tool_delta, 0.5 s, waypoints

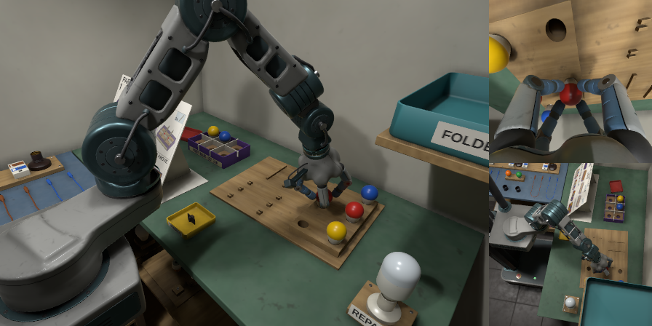R 224 461 626, 31 92 23, 9 -27 96, 38, tips 0 -28 158, 30 0 157, 0 29 158, -28 0 157. Base. Camera 533, 1 51 86, 100 -3 0

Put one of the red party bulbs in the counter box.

R488513455500500500484t500510496i486500495m500482493r512500495 B500500500
